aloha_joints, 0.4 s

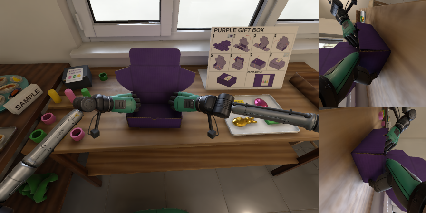R joints 74 58 -93 106 42 -13 -28, 564 -119 39, 74 2 -67, 3 100 6, 12, tips 15 38 122, 20 65 125, 4 63 124, -12 62 122, -27 63 109. L joints 30 32 -30 98 -114 49 92, 570 91 25, 67 -11 -74, 9 99 -6, 3, tips 15 -37 123, 22 -55 124, 5 -56 125, -12 -57 121, -28 -58 110. Torso joints 215. Base. Head -3 40. Camera 150 -5 502, 66 -5 -75, -6 -100 1
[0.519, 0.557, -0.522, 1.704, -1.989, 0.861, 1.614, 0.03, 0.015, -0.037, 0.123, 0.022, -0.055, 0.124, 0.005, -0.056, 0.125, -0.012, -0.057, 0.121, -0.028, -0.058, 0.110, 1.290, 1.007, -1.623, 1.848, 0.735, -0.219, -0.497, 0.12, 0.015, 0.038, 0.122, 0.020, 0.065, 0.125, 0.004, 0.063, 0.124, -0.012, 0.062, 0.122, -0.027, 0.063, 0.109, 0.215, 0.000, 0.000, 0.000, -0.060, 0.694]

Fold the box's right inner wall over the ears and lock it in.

[0.503, 0.552, -0.524, 1.682, -1.974, 0.833, 1.571, 0.00, 0.020, -0.073, 0.104, 0.020, -0.040, 0.117, 0.005, -0.045, 0.120, -0.012, -0.053, 0.119, -0.027, -0.054, 0.109, 1.349, 1.004, -1.683, 1.843, 0.804, -0.206, -0.529, 0.00, 0.017, 0.061, 0.112, 0.020, 0.043, 0.117, 0.004, 0.054, 0.121, -0.012, 0.059, 0.122, -0.027, 0.061, 0.109, 0.215, 0.000, 0.000, 0.000, -0.060, 0.694]
